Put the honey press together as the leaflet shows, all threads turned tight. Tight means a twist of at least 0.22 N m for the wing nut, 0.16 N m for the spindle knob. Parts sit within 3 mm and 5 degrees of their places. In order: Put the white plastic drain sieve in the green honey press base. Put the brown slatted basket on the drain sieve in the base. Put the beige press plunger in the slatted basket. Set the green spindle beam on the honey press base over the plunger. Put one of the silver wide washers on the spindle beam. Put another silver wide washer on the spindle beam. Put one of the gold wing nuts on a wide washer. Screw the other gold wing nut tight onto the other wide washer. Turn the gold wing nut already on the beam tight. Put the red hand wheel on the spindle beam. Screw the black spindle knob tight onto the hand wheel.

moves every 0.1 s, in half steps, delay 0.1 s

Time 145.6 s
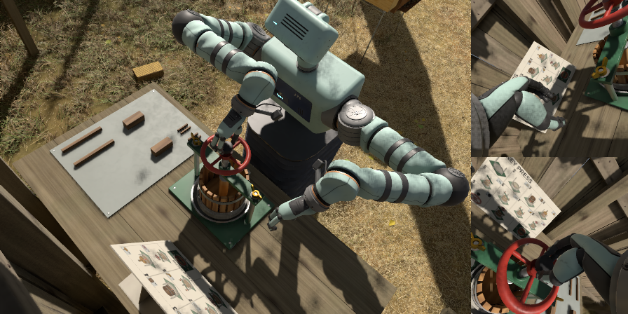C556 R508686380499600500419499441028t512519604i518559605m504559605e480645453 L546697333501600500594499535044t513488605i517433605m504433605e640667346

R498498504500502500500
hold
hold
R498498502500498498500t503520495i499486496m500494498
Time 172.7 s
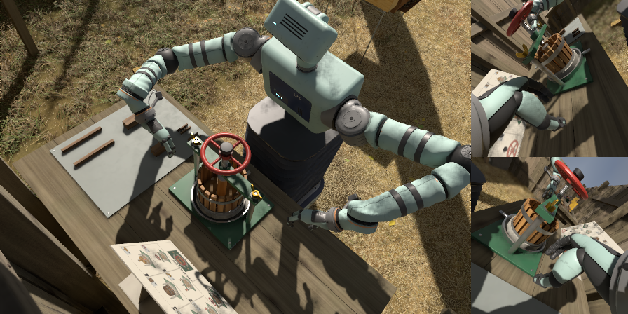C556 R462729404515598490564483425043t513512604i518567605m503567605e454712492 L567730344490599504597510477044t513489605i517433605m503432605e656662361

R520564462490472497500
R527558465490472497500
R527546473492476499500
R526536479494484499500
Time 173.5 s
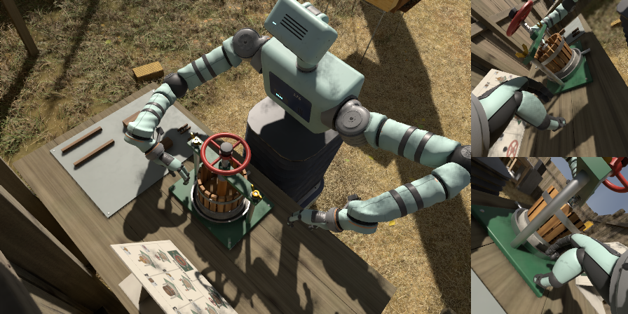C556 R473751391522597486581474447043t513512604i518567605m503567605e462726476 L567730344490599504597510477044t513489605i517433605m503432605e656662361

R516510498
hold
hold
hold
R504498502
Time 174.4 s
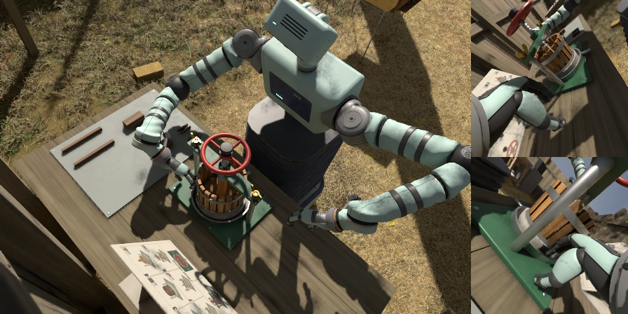C556 R477754390522597486581474447043t513512604i518567605m503567605e464729476 L567730344490599504597510477044t513489605i517433605m503432605e656662361

R506496501
hold
R502498502
R502498502
hold
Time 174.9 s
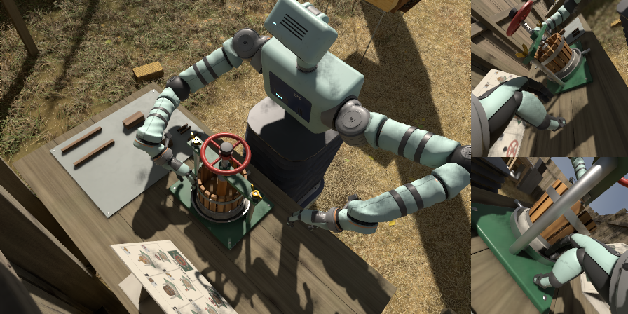C556 R479754390522597486581474447043t513512604i518567605m503567605e464729476 L567730344490599504597510477044t513489605i517433605m503432605e656662361

hold
R504496502
R506496501
R506496501
R506498501
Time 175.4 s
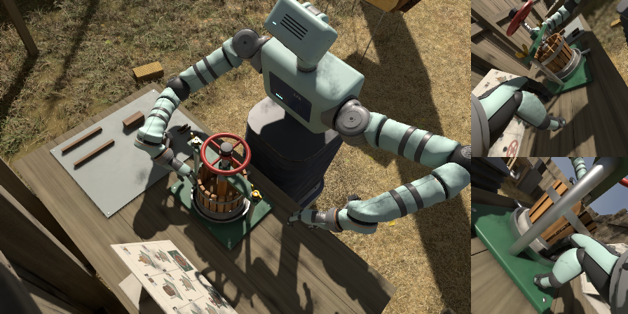C556 R479754389522597486581474447042t513512604i518566605m503567605e464730475 L567730344490599504597510477044t513489605i517433605m503432605e656662361

R506498501
Ri500502500
R504498502i500503500
hold
hold
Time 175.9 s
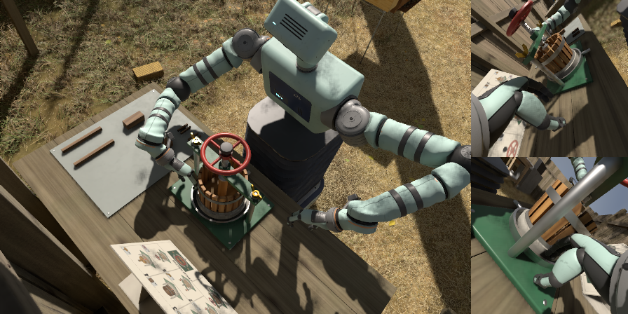C556 R480754389522596486581474447042t513512604i517565605m503567605e465730475 L567730344490599504597510477044t513489605i517433605m503432605e656662361

R494494503i501504500
R485490506
R473480511i500502500
R463470514i500499500
R454460521500500502500
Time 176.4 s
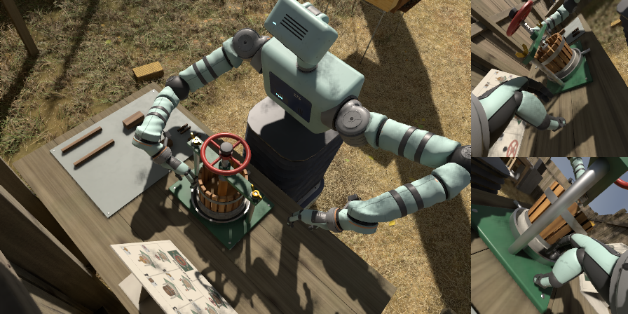C556 R477752390522596486581474447044t513512604i518569605m503567605e463728476 L567730344490599504597511477044t513489605i517433605m503432605e656662361

R451454529502504502500
R450450541504514504500
R449448552507520507500
R450446558509522509500
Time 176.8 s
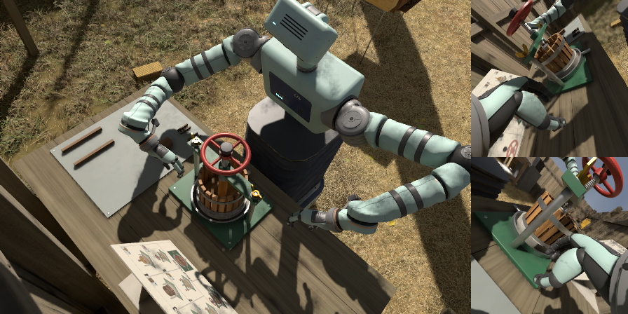C556 R466743396520597487578476443043t513512604i518568605m503567605e459721481 L567730344490599504597511477044t513489605i517433605m503432605e656662361

R450446560509524507500
R452446557509522507500
R453450555509520507500
R464462542507516505500
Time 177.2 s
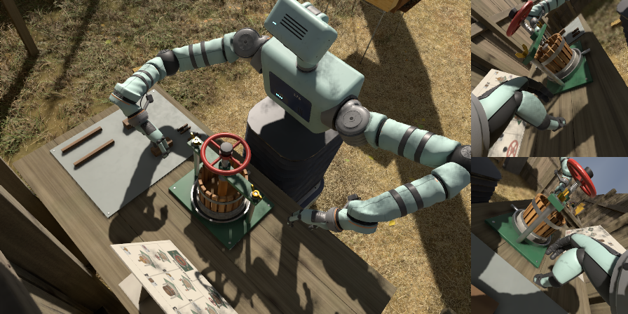C556 R454731409511599490568485429043t513512604i518568605m503567605e454712494 L567730344490599504597511477044t513489605i517433605m503432605e656662361

R477474529504510504500
R488484515502506502500
hold
hold
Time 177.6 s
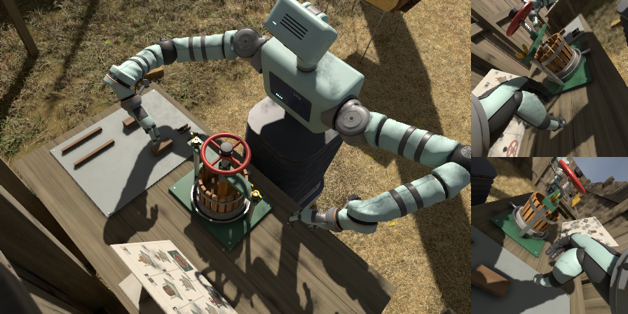C556 R448725416508599493562490422043t513512604i518568605m503567605e452707500 L567730344490599504597510477044t513489605i517433605m503432605e656662361

R502498502
hold
hold
hold
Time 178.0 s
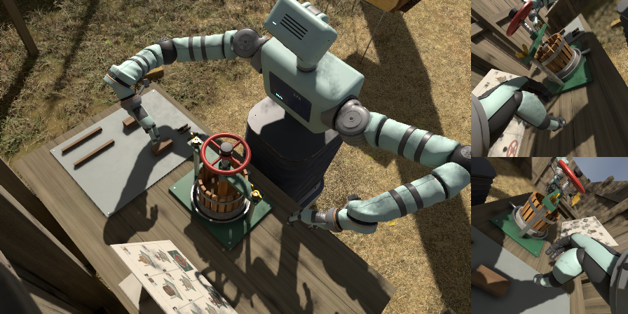C556 R448725416508599493562490422043t513512604i518568605m503567605e452707500 L567730344490599504597510477044t513489605i517433605m503432605e656662361

hold
hold
hold
hold
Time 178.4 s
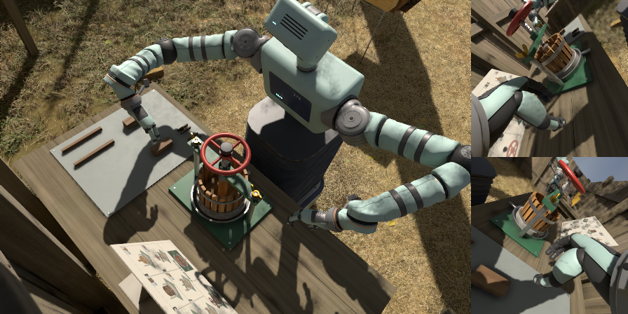C556 R448725416508599493562490422043t513512604i518568605m503567605e452707500 L567730344490599504597510477044t513489605i517433605m503432605e656662361

done
